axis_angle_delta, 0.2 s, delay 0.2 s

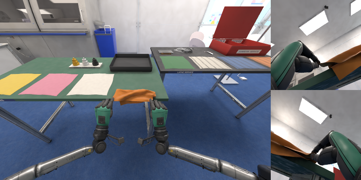R 529 -89 18, 99 13 0, 0 0 100, 0, tips 15 37 125, 18 47 124, 7 45 63, -10 43 56, -22 42 51. L 532 127 24, 99 -14 -2, -2 0 -100, 0, tips 9 -43 124, 17 -48 125, 6 -45 62, -10 -43 56, -22 -42 51. Base. Head 0 28. Camera 191 0 394, 75 0 -66, 0 -100 0

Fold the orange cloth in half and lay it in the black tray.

right position: 0.0 0.0 0.0; rotation: 0.13 -0.07 -0.99 0.1; thumb: 0.2 2.1 -0.8; index: 0.3 -1.7 -0.8; middle: 0.0 -0.1 0.1; ring: 0.0 0.0 0.0; little: 0.0 0.0 0.0
left position: -0.3 0.0 -0.5; rotation: -0.10 -0.99 0.03 1.5; thumb: 0.9 -3.0 -1.4; index: 0.6 2.7 -1.6; middle: 0.0 0.0 0.0; ring: 0.0 0.0 0.0; little: 0.0 0.0 0.0
